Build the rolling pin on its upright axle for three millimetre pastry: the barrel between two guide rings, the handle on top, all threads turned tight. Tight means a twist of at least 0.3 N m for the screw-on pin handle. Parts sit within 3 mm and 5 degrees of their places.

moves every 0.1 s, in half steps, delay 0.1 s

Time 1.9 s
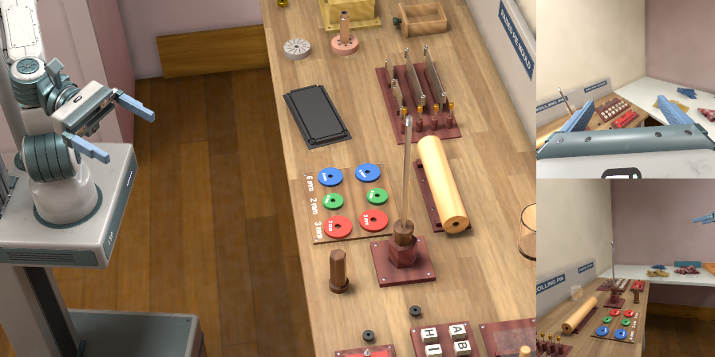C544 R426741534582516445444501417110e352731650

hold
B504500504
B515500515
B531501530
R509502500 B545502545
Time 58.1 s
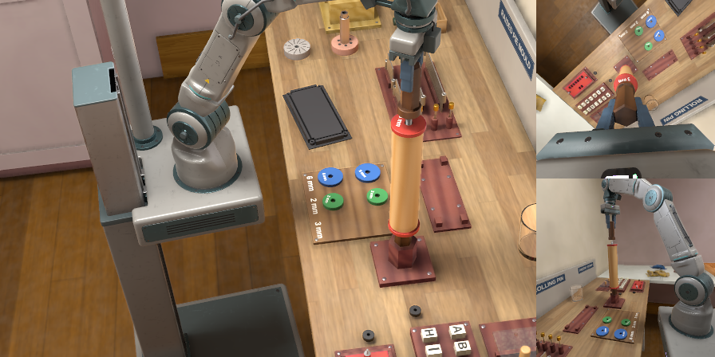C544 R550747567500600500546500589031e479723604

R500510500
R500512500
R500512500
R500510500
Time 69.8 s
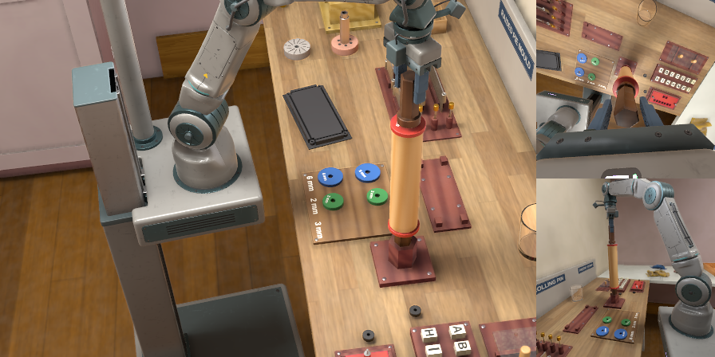C544 R550753568500600500566500425048e478722610

R500500500500390500500
R498500499499390502500
R500500500501388503500
R500500500502388501500
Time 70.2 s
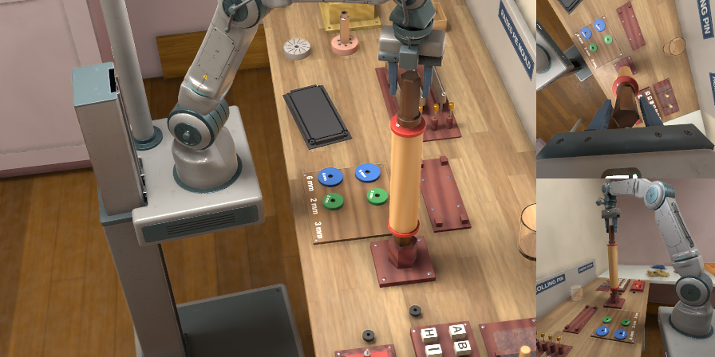C544 R550753568500600500600500495048e477722608

R501500498500390500500
R498500499500390500500
R499500502500390500500
R500500500500390500500
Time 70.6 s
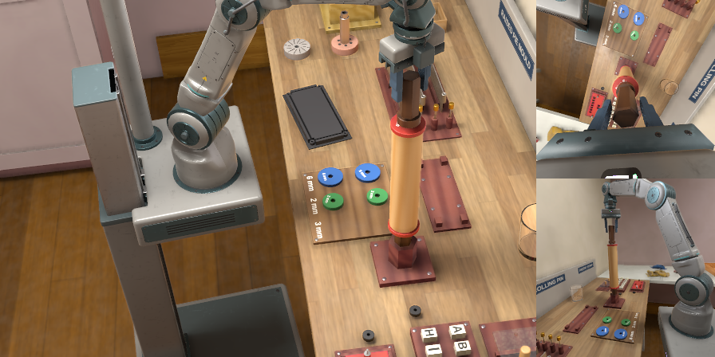C544 R550753568500600500574500568048e476722607

R500500500500390500500
R500500500500388500500
R500500500500388500500
R500500500500390500500
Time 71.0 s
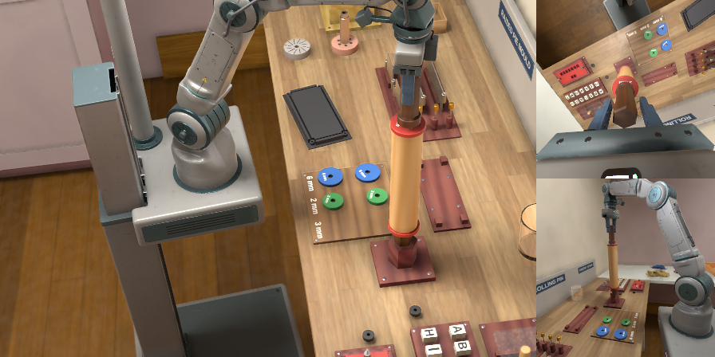C544 R550753568500600500503500600048e475722605

R500500500499390502500e495502484
R500500500499390502500
R501500498500390500500
R500500500502390501500
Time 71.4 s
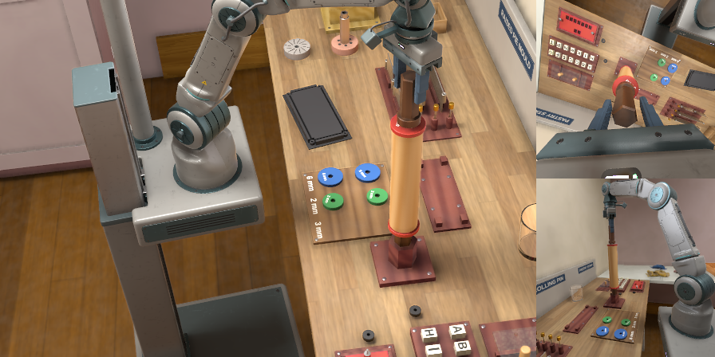C544 R550753568500600500431500572048e474722602

R499500502500390500500
R500500500500392500500
R500498500500408500500
R500498500500430500500
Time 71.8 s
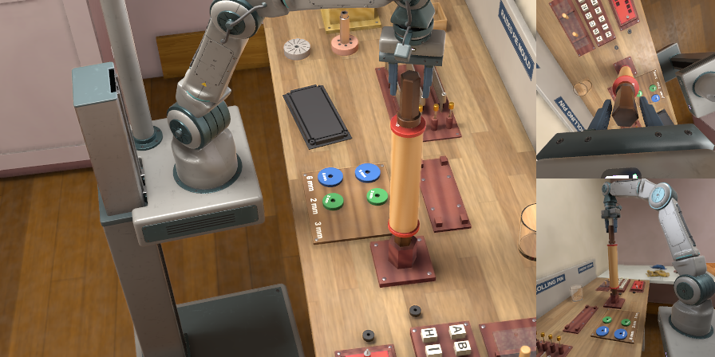C544 R550753568500600500400500506048e473722601

R500500500500460500500
hold
R500500500500498500500
hold
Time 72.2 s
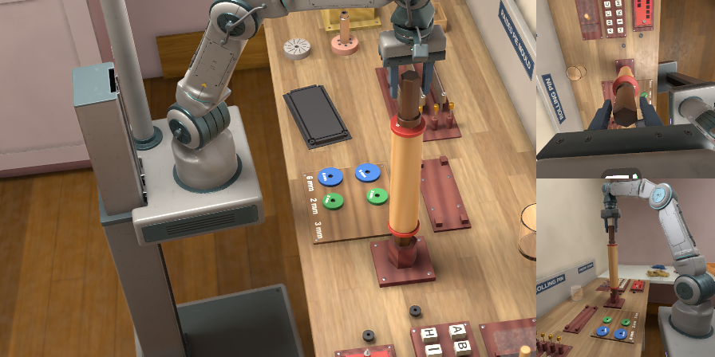C544 R550753568500600500401500488048e473722600

R500500500500500500460
R500500500500500500460
R500500500500504500469
R500500500500526500500
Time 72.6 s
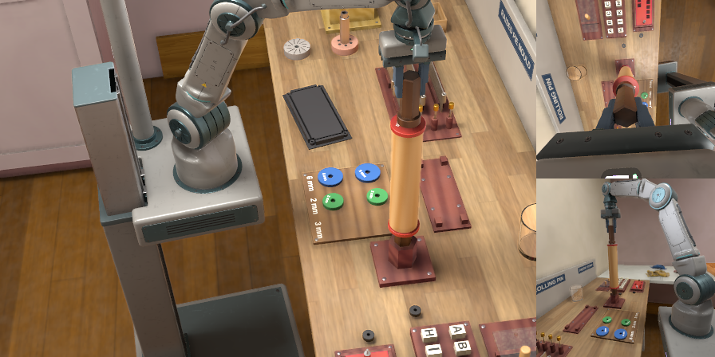C544 R550753568500600500401500489031e473722600

R500500500500552500500
R500500500500580500500
R500500500500600500500
R500500500500610500500
